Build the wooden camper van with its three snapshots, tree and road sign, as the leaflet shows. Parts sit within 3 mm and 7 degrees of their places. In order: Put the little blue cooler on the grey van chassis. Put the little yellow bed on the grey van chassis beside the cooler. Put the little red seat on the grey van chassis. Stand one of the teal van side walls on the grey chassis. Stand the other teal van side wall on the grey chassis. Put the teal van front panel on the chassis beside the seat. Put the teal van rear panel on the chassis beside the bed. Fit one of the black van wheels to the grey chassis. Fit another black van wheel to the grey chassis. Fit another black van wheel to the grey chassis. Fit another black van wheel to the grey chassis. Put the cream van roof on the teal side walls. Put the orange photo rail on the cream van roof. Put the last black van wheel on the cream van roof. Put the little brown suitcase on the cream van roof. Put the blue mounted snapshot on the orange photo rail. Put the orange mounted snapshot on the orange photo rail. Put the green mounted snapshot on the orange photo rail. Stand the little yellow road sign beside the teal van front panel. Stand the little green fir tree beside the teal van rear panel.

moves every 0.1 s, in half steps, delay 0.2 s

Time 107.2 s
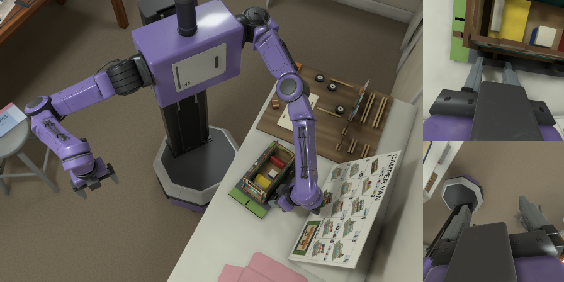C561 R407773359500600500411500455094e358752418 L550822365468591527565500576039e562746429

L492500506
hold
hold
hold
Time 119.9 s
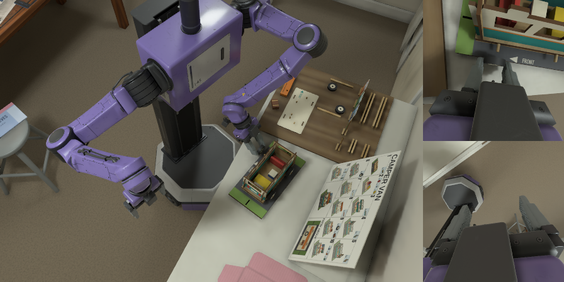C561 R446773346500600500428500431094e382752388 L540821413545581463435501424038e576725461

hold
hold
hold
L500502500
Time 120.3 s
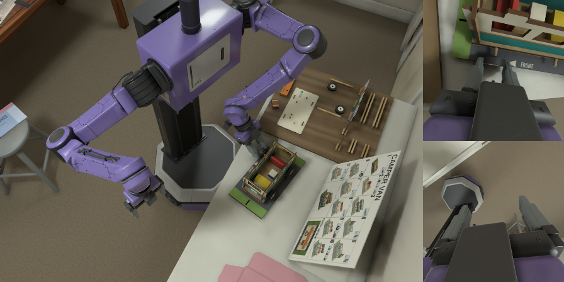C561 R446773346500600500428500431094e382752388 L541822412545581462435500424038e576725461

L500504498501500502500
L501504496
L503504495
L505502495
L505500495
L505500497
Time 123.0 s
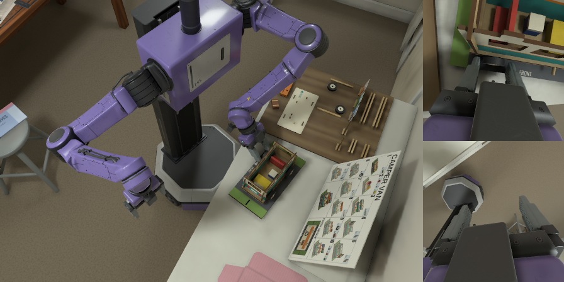C561 R446773346500600500428500431094e382752388 L544821410544581462435500424051e578724462

L514456559526520488500
L544466574540532481500
L570476585553542476500e537460558
L594484589564550472500e547468571
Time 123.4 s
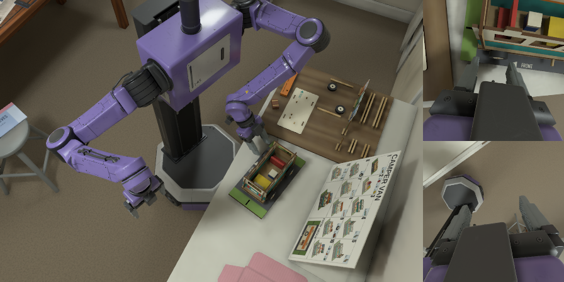C561 R446773345500600500428500431094e382752388 L544814416546582466431509428054e579718466

L608488588570556474500e549478580
L619490586574558477500e549482588
L624490584575558479500e544484589
L626490582577556482500e542490590
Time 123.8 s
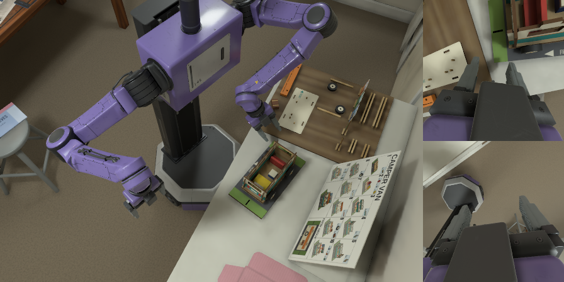C561 R446773346500600500428500431094e382752388 L558811430550584481418539458054e587713478

L628490583578556486500e536494589
L631490579579556490500e532498588
L634490576580556493500e527500583
L637488570579556497500e521506575
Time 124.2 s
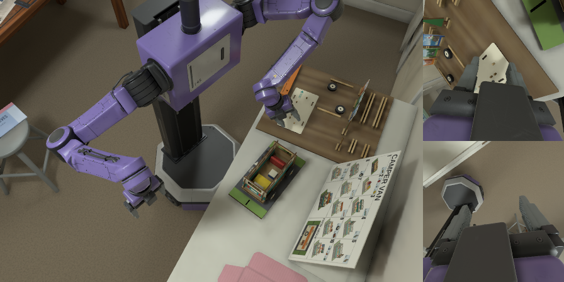C561 R446773346500600500428500431094e382752388 L577810443555584499416555504054e593712493

L639488565581554499500e517510564
L641486557582552503500e514512553
L642488551581552505500e510516535
L636492541576548508500e509518523
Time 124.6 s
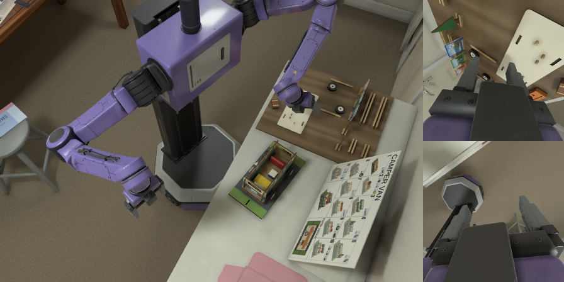C561 R446773346500600500428500431094e382752388 L598808453558580517425544550054e597713505

L626498533570542509500e507522504
L602506521558534508500e506524491
L577514513544524506500e506524485
L546520507526514504500
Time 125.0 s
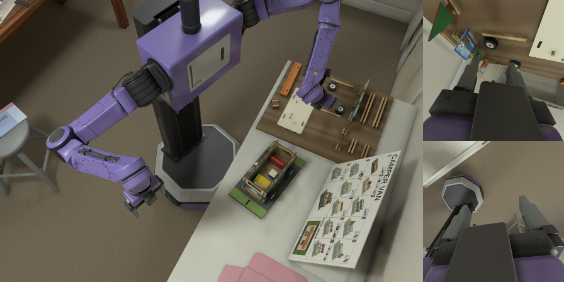C561 R446773346500600500428500431094e382752388 L619807460561572533441514579054e598716507

L524518504512508501500
L508514502
hold
hold
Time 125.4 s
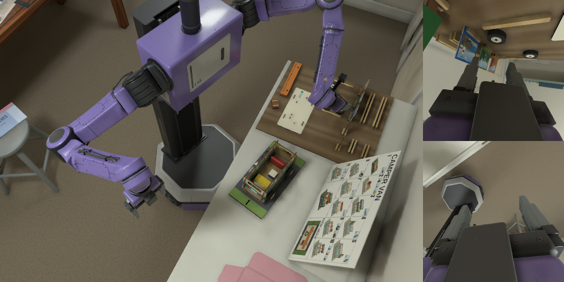C561 R446773346500600500428500431094e382752388 L626809461562569538447500585054e598719505

hold
hold
L502506500
L504512501
L505524503
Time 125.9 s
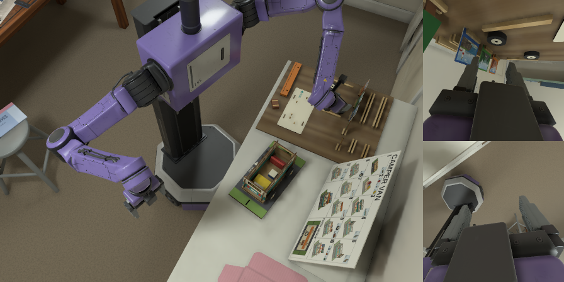C561 R446773346500600500428500431094e382752388 L627810461563568538448500585054e599719505

L507532504
L509540506502500500500
L509546504
L509544504e505530489
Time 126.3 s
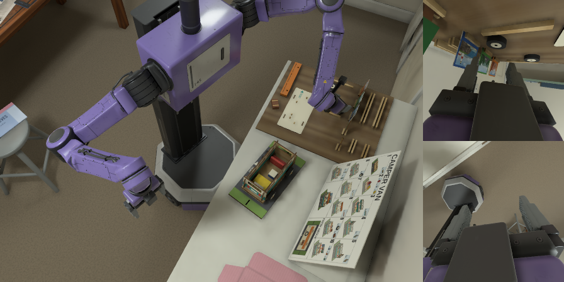C561 R446773346500600500428500431094e382752388 L628814461562568538448500585054e599722503

L507540504
L505530503
L503522503
hold
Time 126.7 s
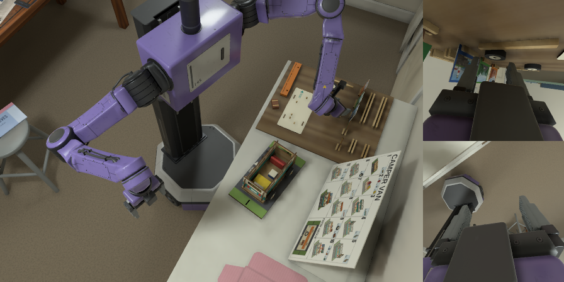C561 R446773346500600500428500431094e382752388 L629821462562568539448499585054e600726502

L502504500498500500460
L500500500500500500460
L500500502500500500460
L500500502500500500490
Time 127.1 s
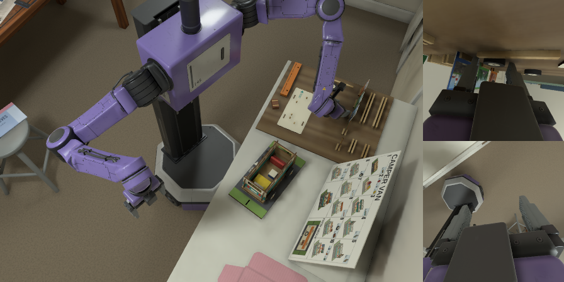C561 R446773346500600500428500431094e382752388 L629823462562568538448500585039e600727501

L500500500500500500490
L500500500500500500490
L500498500
L500494500
L498484500498500500500
L490474500496498499500
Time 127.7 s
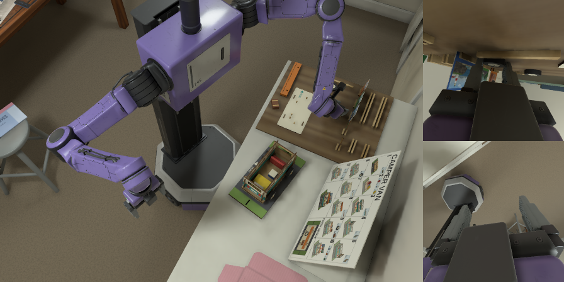C561 R446773346500600500428500431094e382752388 L629823462562568538448500585039e600726501

L478464497490496498500
L452460493481490495500e497472520
L428462485469484492500e495470513
L399472475457476492500e492472498
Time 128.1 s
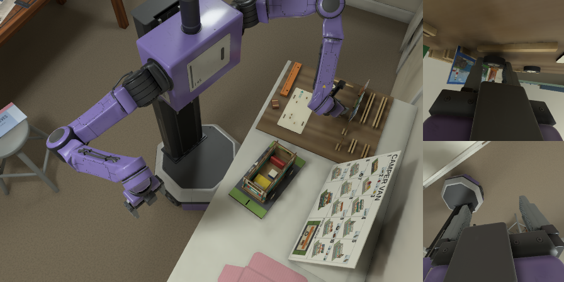C561 R446773346500600500428500431094e382752388 L628819462562569537447502585039e599724503

L380480469447470489500e490472483
L367486462441466490500e487472468
L360490456438464491500e484474455
L359492452435462495500e477474441
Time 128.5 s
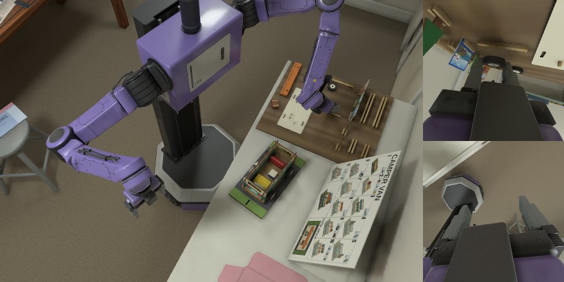C561 R446773346500600500428500431094e382752388 L612814458562573528438525574039e598718502

L360494448435462497500e472478429
L362498442435460499500e466484418
L363502436436460501500e461494408
L364506432436460503500e454498402
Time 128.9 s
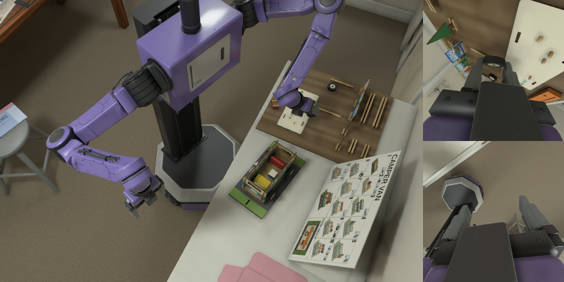C561 R446773346500600500428500431094e382752388 L590812450562578514427550547039e594715492

L366508426435460505500e446504399
L368510423435460507500e438508399
L369512419434460509500e433510402
L373512414435460513500e424518405
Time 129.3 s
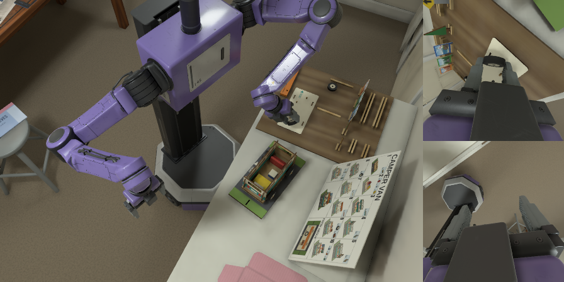C561 R446773346500600500428500431094e382752388 L569813439560580499421560511039e586714476

L374512410435460515500e419520410
L377510404436460517500e419522419
L380510401436460517500e416526424
L383510398438462520500e414530432
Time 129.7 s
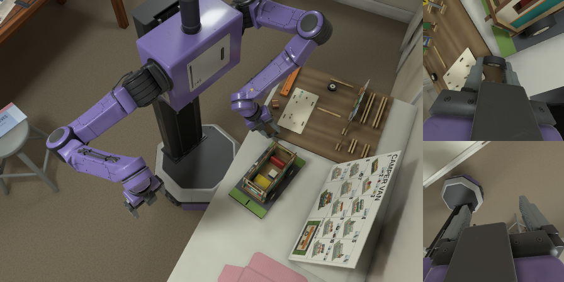C561 R446773346500600500428500431094e382752388 L550815426558580484420553472039e574717461

L386510394437462522500e414534438
L392510394439464522500e422538448
L400510394443466523500e441566457
L423512401452472521500e472584473
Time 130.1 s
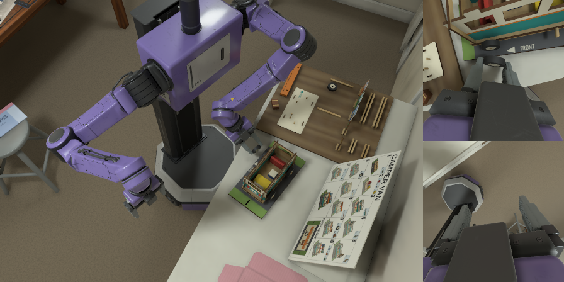C561 R446773346500600500428500431094e382752388 L532816410555577470425530441039e560722451

L447514411460478519500e492600484
L478518431474486512500e511594497
L500520449484494508500e521584507
L512518468e520566509
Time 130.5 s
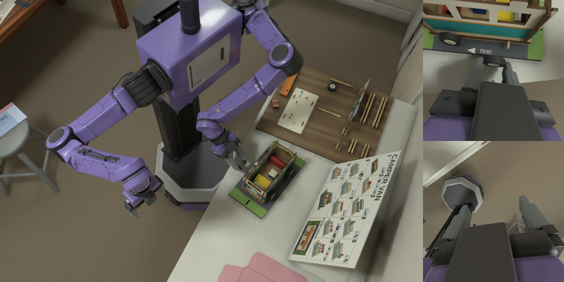C561 R446773345500600500428500431094e382752388 L520818395553574459434505425039e557735447

L513514481496500501500e520548511
L511510490
L505504495498500500490
L503502497500500500490
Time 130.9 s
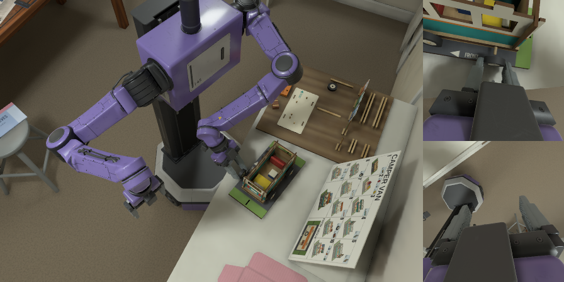C561 R446773346500600500428500431094e382752388 L521821389552573456435500424038e560744449

L500500500500500500490
hold
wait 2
L502500499506500508500
L502502499513500515500
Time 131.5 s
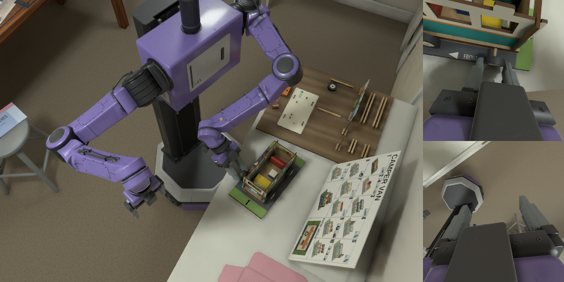C561 R446773346500600500428500431094e382752388 L522821389552573456435500424038e560745449

L505504497513500515500
L505504497
L505502497
L503502497
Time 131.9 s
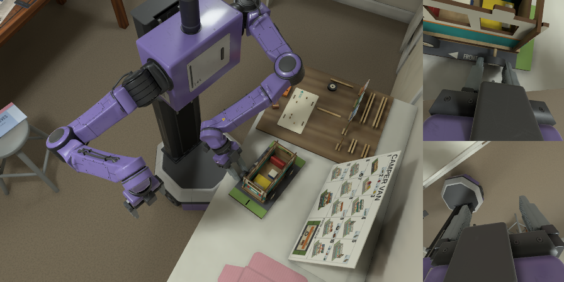C561 R446773346500600500428500431094e382752388 L522822389547579460435500424038e562745450

L505500497
L505500497
L507500496
L508500494
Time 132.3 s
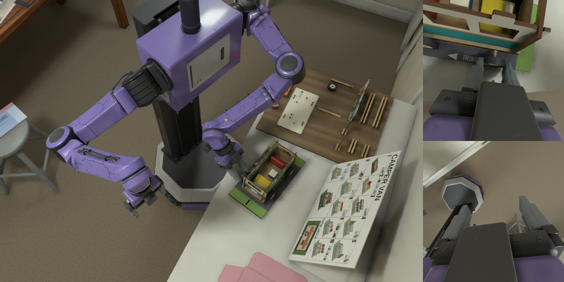C561 R446773346500600500428500431094e382752388 L523822388546579461435500424038e563745450

L511500490
L513500491
L513500491e505506503
L511500490e505508503
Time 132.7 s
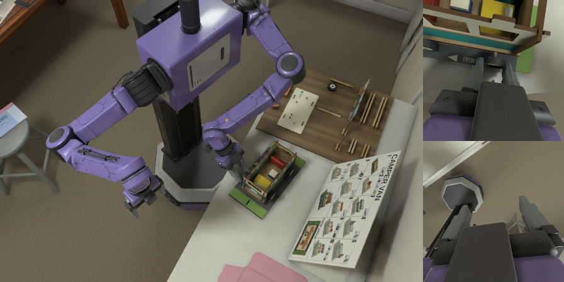C561 R446773346500600500428500431094e382752388 L524822387546579461435500424038e563744450

L508500494
hold
hold
hold
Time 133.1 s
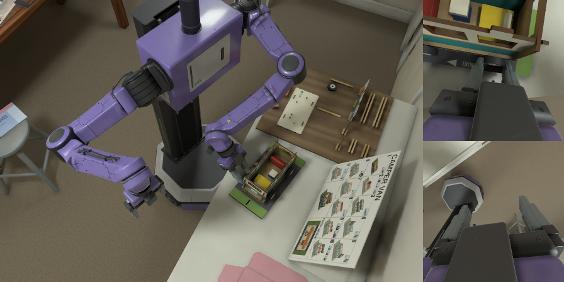C561 R446773346500600500428500431094e382752388 L525822386546579461435500424038e564745451

L500500500502500500513
hold
hold
L500500500500500500500
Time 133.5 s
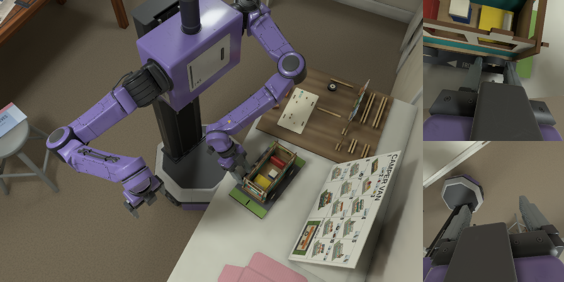C561 R446773346500600500428500431094e382752388 L525822386546580461435500424051e564745451

L500498502
L497494505
L492486508
L486472515500502498500
L480458522505506497475
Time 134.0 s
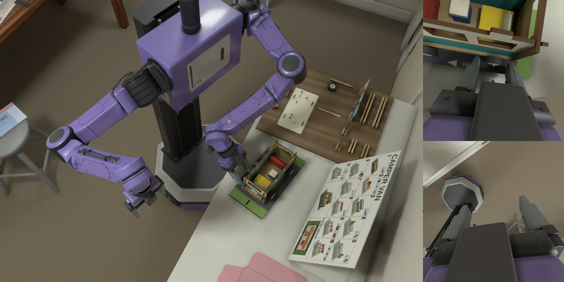C561 R446773346500600500428500431094e382752388 L525821387546580461435500424051e564745451

L484448531512516495500e513464505
L493444537521530491500e520462511
L510446542530546485500e539466524
L523450543540562479500e546468530
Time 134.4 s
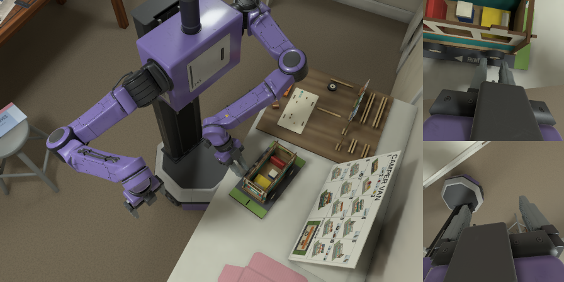C561 R446773345500600500428500431094e382752388 L522814391545580462430505429026e565740451

L534456545545572476500e555474538
L541456545549578475500e556476542
L543458545549582477500e560482550
L543458545549584477500e559480553
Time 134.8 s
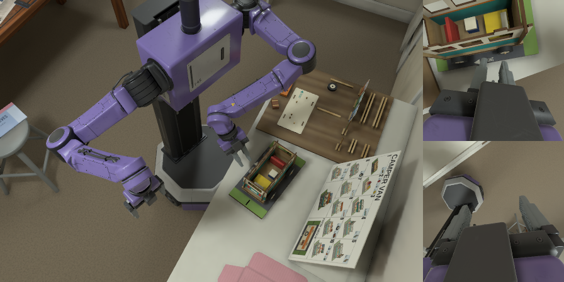C561 R446773345500600500428500431094e382752388 L526806398541584464412527461026e573735457

L544462546546584478500e555486554
L544466546546586478500e552490556
L544472546544586480500e550502557
L544480546544588480500e549510559
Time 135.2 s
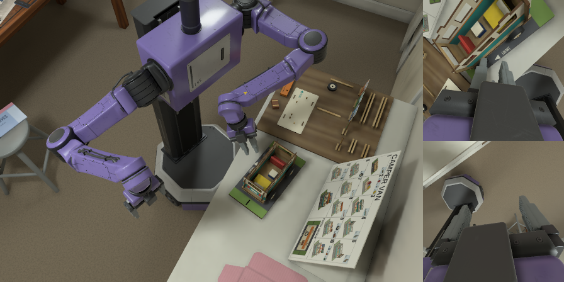C561 R446773346500600500428500431094e382752388 L533800405536588469410542513026e583733465

L544486546542588481500e545512560
L544492546541588483500e543516562
L544494546539590485500e540520565
L544496548538590487500e537522567
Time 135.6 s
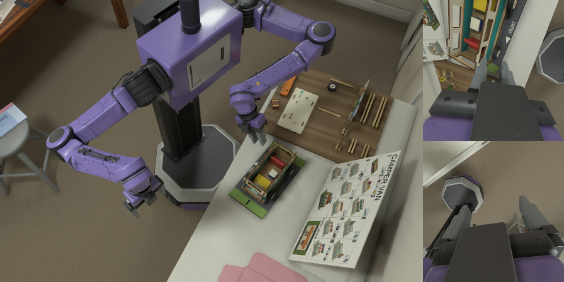C561 R446773346500600500428500431094e382752388 L539797411532591472429542556026e588734473

L544498546536592486500e535524568
L544500548536592488500e529524567
L544502546533592490500e528526571
L544504546533594490500e524528570
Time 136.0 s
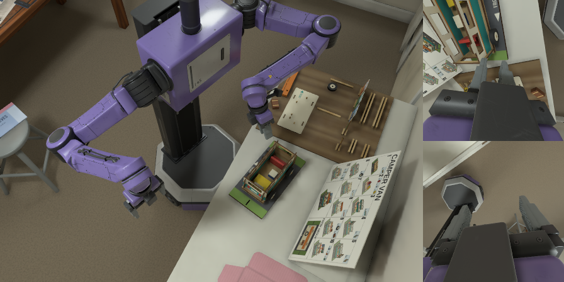C561 R446773346500600500428500431094e382752388 L547796419525594478475528592026e596738486

L544508546531594491500e523526574
L544512546529594493500e517526572
L544516548528594494500e515526574
L544516548526596494500e511530575
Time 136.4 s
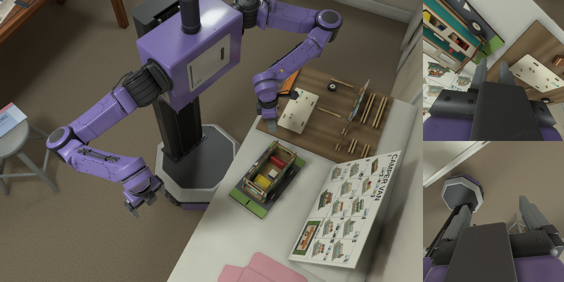C561 R446773346500600500428500431094e382753388 L554797427520597483525512596026e600742498

L546518546526596496500e507526572
L546520546523598497500e503526573
L546520548523598499500e501524574
L544520548520598501500
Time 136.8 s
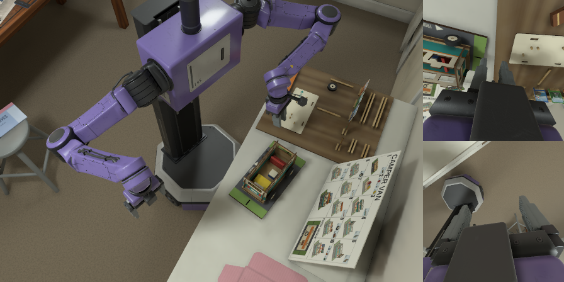C561 R446773346500600500428500431094e382752388 L561800434514598488570499571026e601747509

L544518550520598501500
L543518552518598502500
L543518554516598504500
L540520555515596506500e489508569
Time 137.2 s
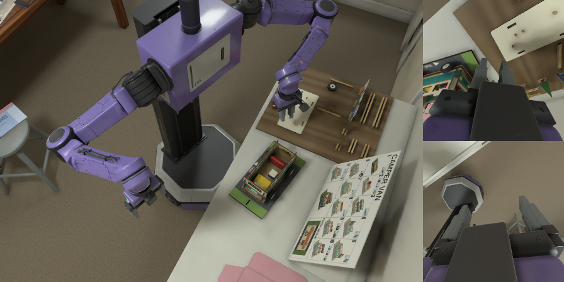C561 R446773346500600500428500431094e382752388 L567803441509599492595494531026e601749518

L536522554513592505500e487510563
L533526551511584505500
L525530543509568504500
L517532533507552504500
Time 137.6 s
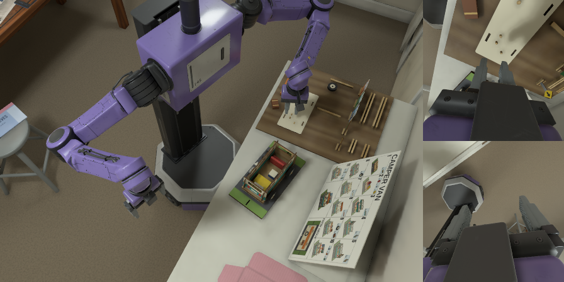C561 R446773346500600500428500431094e382752388 L574807450503600497597497474026e599750531

L509530521503532503500
L503524511
L501516504
hold
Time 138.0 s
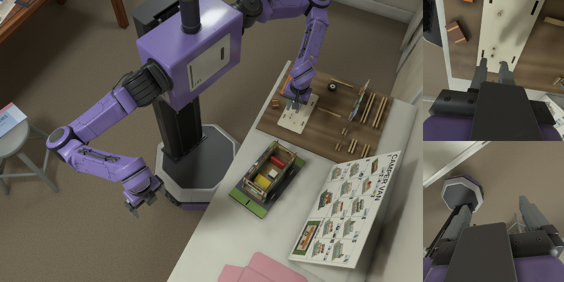C561 R446773346500600500428500431094e382752388 L576811454501600500588499453026e598751535

hold
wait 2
L500504500
L500512502
L500522502
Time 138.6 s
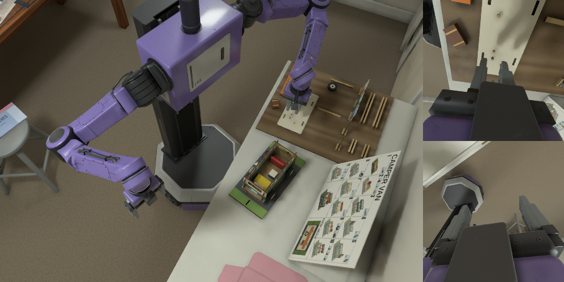C561 R446773346500600500428500431094e382752388 L576812455501600500588499452026e597751536

L501530502501502502500
L501538502
L501542502
L500542502500500500500
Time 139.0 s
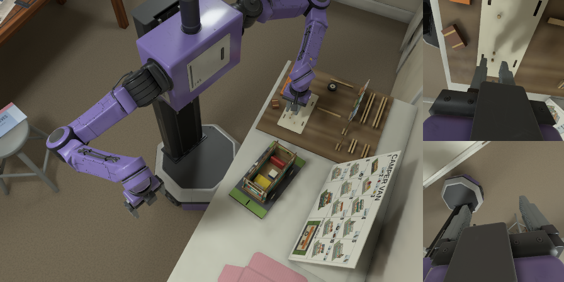C561 R446773346500600500428500431094e382752388 L576816455500600500588500452026e597752535

L500536500
L498528500
L500520500
hold
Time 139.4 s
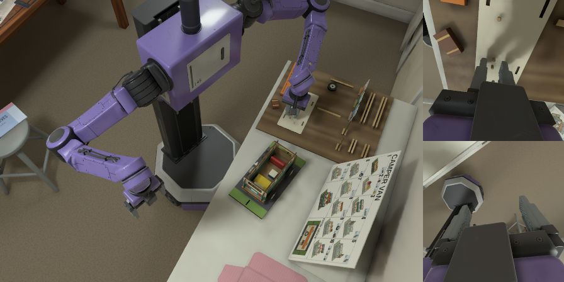C561 R446773346500600500428500431094e382752388 L576822455500600500587500451026e597754535

hold
hold
hold
L500500500500500500474
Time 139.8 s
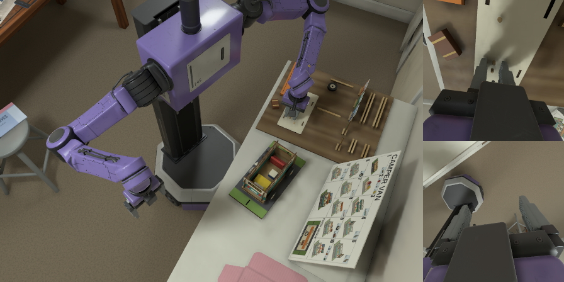C561 R446773346500600500428500431094e382752388 L576824455500600500587500452026e597755535

hold
hold
hold
hold
hold
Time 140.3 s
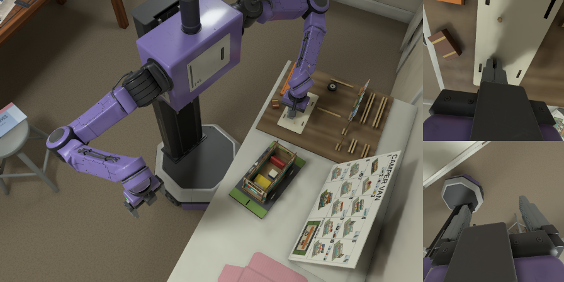C561 R446773346500600500428500431094e382752388 L576824455500600500587500452005e597755535

L500496500
L500490500e499502504
L499474498
L494458490
L486440474500502500500
L476424455500504500500
L464414436500506500500e518490424
